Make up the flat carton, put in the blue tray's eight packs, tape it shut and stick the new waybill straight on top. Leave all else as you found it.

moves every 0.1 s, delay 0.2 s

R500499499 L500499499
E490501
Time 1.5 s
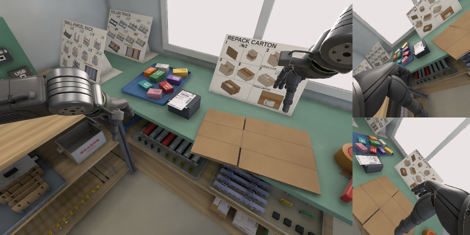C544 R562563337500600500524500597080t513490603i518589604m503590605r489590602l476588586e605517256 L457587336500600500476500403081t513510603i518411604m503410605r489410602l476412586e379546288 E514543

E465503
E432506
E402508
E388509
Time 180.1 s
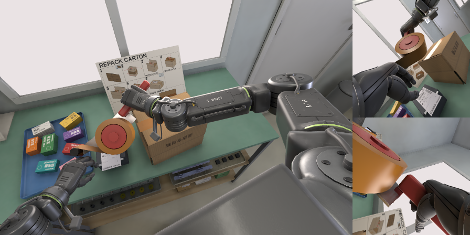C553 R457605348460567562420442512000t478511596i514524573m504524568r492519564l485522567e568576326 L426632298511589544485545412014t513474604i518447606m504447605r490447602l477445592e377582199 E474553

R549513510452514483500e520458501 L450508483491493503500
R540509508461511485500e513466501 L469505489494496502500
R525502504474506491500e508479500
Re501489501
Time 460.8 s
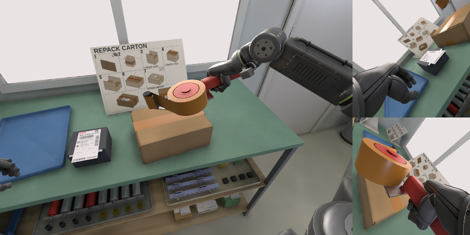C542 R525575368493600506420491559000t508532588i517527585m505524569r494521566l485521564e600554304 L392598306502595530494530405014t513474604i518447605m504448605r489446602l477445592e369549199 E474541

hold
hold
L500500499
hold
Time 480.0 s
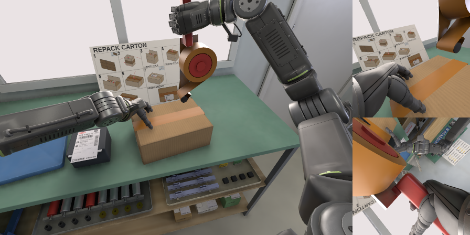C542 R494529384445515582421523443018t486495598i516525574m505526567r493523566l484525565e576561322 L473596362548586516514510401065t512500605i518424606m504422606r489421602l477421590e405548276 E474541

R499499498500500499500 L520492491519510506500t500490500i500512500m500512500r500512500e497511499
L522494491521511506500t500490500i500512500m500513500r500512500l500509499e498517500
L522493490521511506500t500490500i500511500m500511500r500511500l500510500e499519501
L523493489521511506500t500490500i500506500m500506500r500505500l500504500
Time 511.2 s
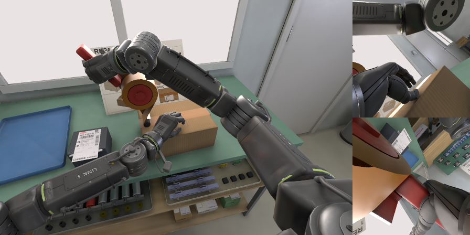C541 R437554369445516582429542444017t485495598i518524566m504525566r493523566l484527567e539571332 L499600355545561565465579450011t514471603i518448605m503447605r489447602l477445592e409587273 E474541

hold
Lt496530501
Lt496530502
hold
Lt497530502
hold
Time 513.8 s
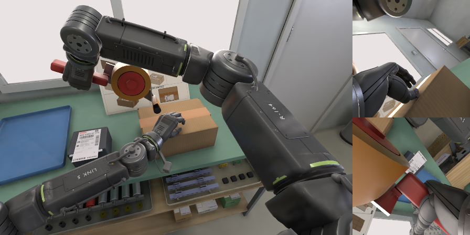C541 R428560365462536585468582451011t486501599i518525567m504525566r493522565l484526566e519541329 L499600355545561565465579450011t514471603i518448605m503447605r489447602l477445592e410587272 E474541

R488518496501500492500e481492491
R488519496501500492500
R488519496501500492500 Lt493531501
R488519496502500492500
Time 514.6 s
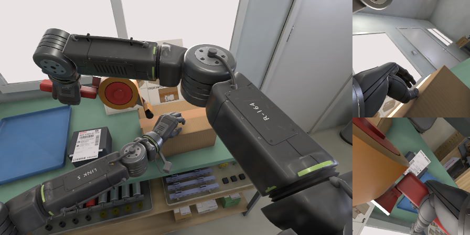C541 R420570363467537587480587455009t486503600i518525567m505525566r493522565l484526566e509539325 L499600355545561565465579450010t514470603i518448605m503447605r489447602l477445592e410587272 E474541

R501500500500500497500 Lt492531502
hold
hold
hold
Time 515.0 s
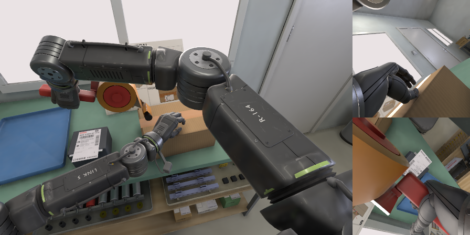C541 R419572362467537587481587455009t486503600i518525567m505525566r493522565l484526566e508539325 L499600355545561565465579450010t514470602i518448605m503447605r489447602l477445592e410588272 E474541

R508486502499500506500
R516473504498499514500
R523461506497499520500
R526458506497498522500 Lt491531501
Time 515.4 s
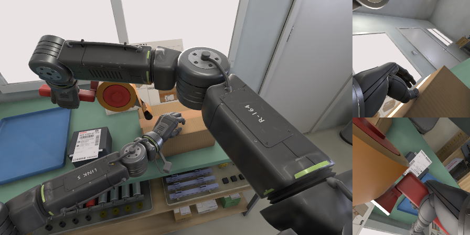C541 R419572363467537587481587456009t486503600i518525567m505525566r493522565l484526566e508539325 L499600355546561565465579450010t514470603i518448605m503447605r489447602l477445592e410588272 E474541

R528457507497498523500
R532458508496498523500e555502511
R541462511496498523500e561505509
R550466514495499522500e567509506
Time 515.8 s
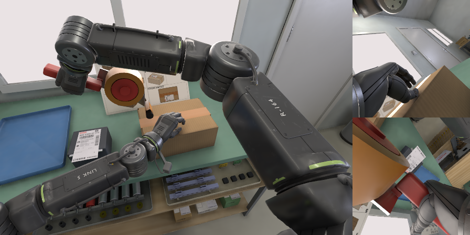C541 R426559364458530586461579453009t486503600i518525567m505525566r493522565l484526566e523538330 L499600354545561565465579450010t514470603i518448605m503447605r489447602l477445592e410587272 E474541

R559471517494500522500e571513502
R564474519493500521500e572517497
R566475520493500521500e571519492
R567476521494500520500e568519487
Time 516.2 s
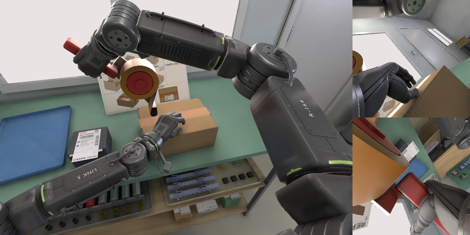C541 R440547367450521584443564449009t486503600i518525567m505525566r493522565l484526566e543541332 L499600354545561565465579450010t514470603i518448605m503447605r489447602l477445592e410587272 E474541

R568480521494500519500e564519483
R569484521494500518500e561520479
R570489521494500517500e557521476
R570493521495500516500e552520474
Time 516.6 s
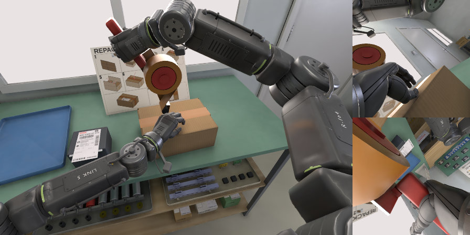C541 R460540373445514583429545446009t486503600i518525567m505525566r493522565l484526566e565547329 L499600354545561565465579450010t514470603i518448605m503447605r489447602l477445592e409587272 E474541

R571496522495500515500e548519471
R571497522495500515500e544517470
R571497522495500515500e538514471 Lt493530502
R571497522495500515500
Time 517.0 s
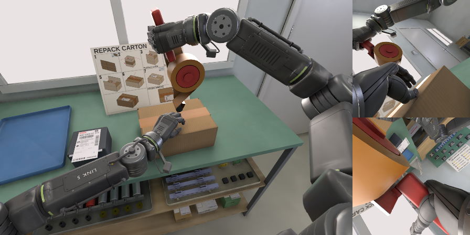C541 R482537379443508582422528443009t486503600i518525566m505525566r493522565l484526566e581553321 L499600355545561565465579450010t514470603i518448605m503447605r489447602l477445592e409587272 E474541

R571498522495500515500
R570499522496500515500
R570502522496501515500e516516482
R570505521496501514500e512520484
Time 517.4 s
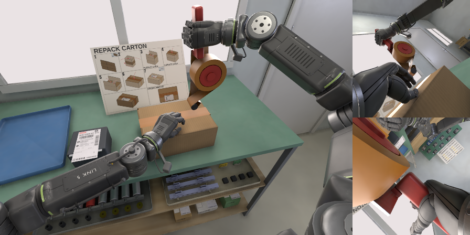C541 R505536386442503581419511442009t486503600i518525566m505525566r493522565l484526566e592557312 L499600355545561565465579450010t514470603i518448605m503447605r489447602l477445592e409587272 E474541

R570510521496500513500e506524489
R570513521496500513500e501525493
R569515521496500513500e494528499
R566516520496501512500e489528503
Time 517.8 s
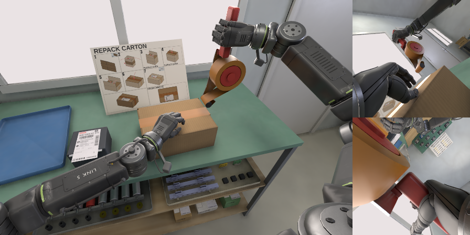C541 R527537392442496582419495442009t486503600i518525566m505525566r493522565l484526566e597563307 L498600355545561565465579450010t514470603i518448605m503447605r489447602l477445592e409587272 E474541

R548513515496501509500
hold
hold
R502501501
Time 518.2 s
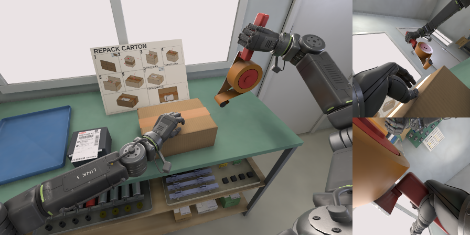C541 R547541398443491582420483442009t486503600i518525566m505525566r493522565l484526566e594571307 L498600355545561565465579450010t514470603i518448605m503447605r489447602l477445592e409587272 E474541

hold
Lt493530502
R499509500499500502500
R499525501498500505500e492524498 Lt494530502
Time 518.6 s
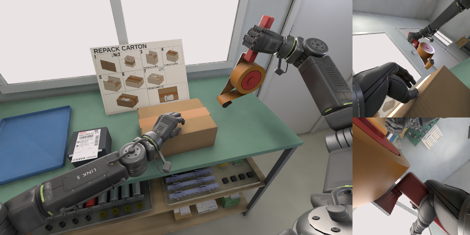C541 R550542399444491582420480443009t486503600i518525566m505525566r493522565l484526566e594572308 L498600355545561565465579450010t514470603i518448605m503447605r489447602l477445592e409587272 E474541

R497539501498500507500e486538496
R495547500498500507500e480546496
R491545498498500505500e479544495
R486539496e480538495
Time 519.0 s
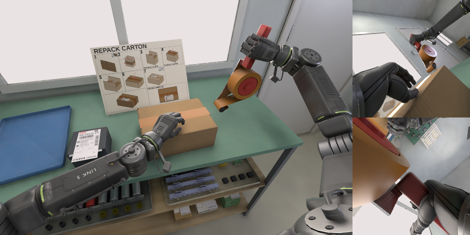C541 R550552399444488582422475443009t486503600i518525566m505525566r493522565l484526566e590581307 L498600355545561565465579450010t514470603i518448605m503447605r489447602l477445592e409587272 E474541

R482527495e481531495 Lt493531501
R479514495e483524497
R477504494499500500500e486518498
R477498494e491512498
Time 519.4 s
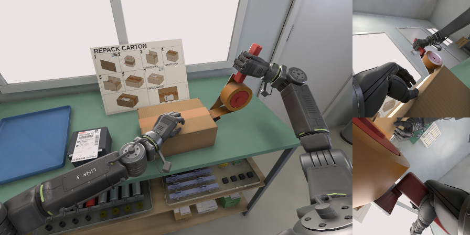C541 R546561398444488582422472443009t486503600i518525566m505525566r493522565l484526566e586591306 L498600355545561565465579450010t514470603i518448605m503447605r489447602l477445592e409587272 E474541

R476496493e495508497
R476495493e496507497
R479496494499500502500e497506497
R485497496t502505502i500500499e497506498
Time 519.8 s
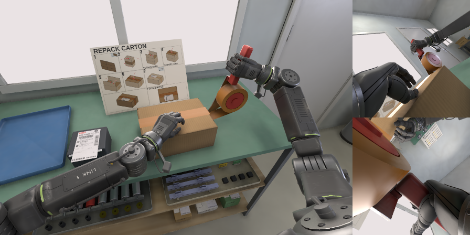C541 R539562396444488582422474443011t485501599i518525566m505525566r493523565l484527567e582595305 L498600355545561565465579450011t513470603i518448605m503447605r489447602l477445592e409587272 E474541

Rt503506502e497505498
Rl502497492
hold
Lt494530502
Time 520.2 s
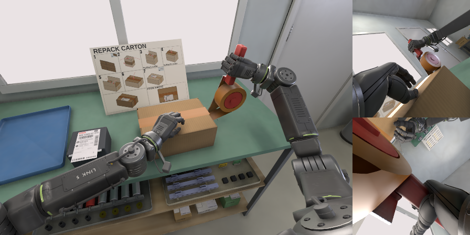C541 R535561394443489581422476442015t485497598i518524566m505525566r493523566l484528567e582595305 L498600355545561565465579450010t513470603i518448605m503447605r489447602l477445592e408587272 E474541

R496498501
R498493501497501506500
R499487502497501507500 Lt494530502
R501481502497501508500
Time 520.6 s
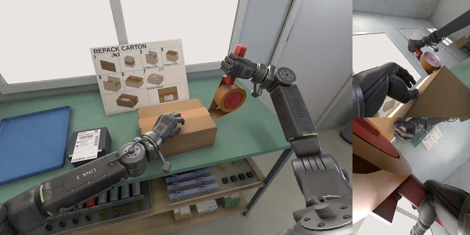C541 R535561394443489581422477442012t485500598i518524566m505525566r493523566l484527567e582595305 L498600355545561565465579450010t513470603i518448605m503447605r489447602l477445592e408587272 E474541

R502479502497502509500
R502478502497502509500
R502479502e500498502
R500480501e501497502 Lt494531501
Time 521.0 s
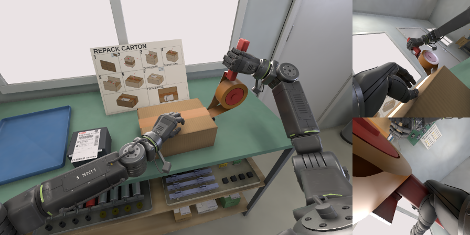C541 R536556395443488581423474442012t485500598i518524566m505525566r493523566l484528567e582594306 L498600355545561565465579450010t514470603i518448605m503447605r489447602l477445592e408587272 E474541

R499483501e501498501
R497484500498501504500e501497501
R495484500499501502500e501496502
R493485499500501500500e502494502
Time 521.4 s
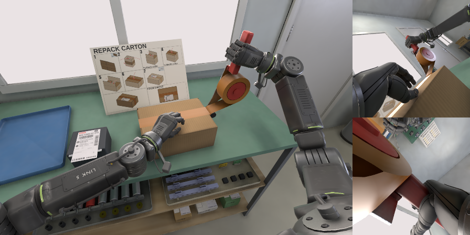C541 R537550395443487581423473442012t485500598i518524566m505525566r493523566l484527567e583591307 L498600355545561565465579450010t514470603i518448605m503447605r489447602l477445592e408587272 E474541

R493487499500501498500e503493502
R496489499t500502501i500500498e503494501
R499493500500501499500i500500497e503495501
Rt500502500
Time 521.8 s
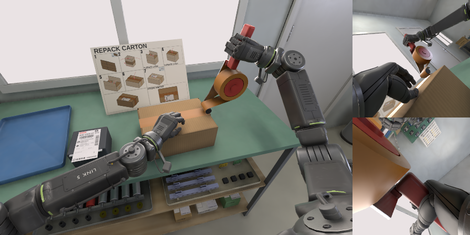C541 R536546395444487582422474442009t487503600i518525567m505525566r493523565l484526567e584589308 L499600355545561565465579450010t515470603i518448605m503447605r489447602l477445592e409587272 E474541

Rt500504500i501500497
hold
hold
R492499498500499495500
R486500496501499492500
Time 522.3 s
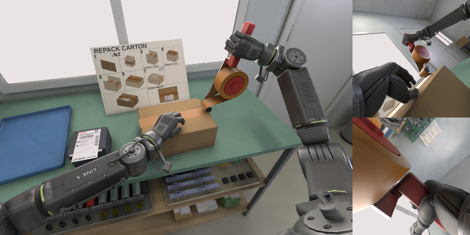C541 R536545395444487582422474443009t486503599i519525566m505525566r493523565l484526567e584588309 L498600355545561565465579450010t514470603i518448605m503447605r489447602l477445592e409587272 E474541

R483503495502499490500
R485507496502499491500
R489508497501499493500 Lt493530502
R492507498500499495500
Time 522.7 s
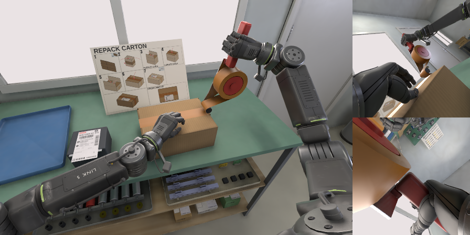C541 R533545394443489581421480442008t486504599i519525566m505525566r493523565l484526567e585587309 L498600355545561565465579450010t514470603i518448605m503447605r489447602l477445592e409587272 E474541

R490504497500500496500
R486503496500500496500
R479502495501500495500
R474502493501500495500
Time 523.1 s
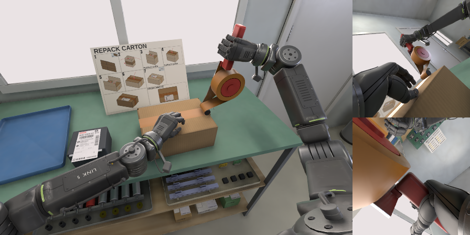C541 R530547393442492581420485441008t486504599i519525566m505525566r493522565l484526566e585587309 L499600355545561565465579450010t513470603i518448605m503447605r489447602l477445592e409587272 E474541

R470501493501500495500e499499501
R469501492501500495500e499498502
R469501492502500495500e499497503
R469502492502499495500e498497503
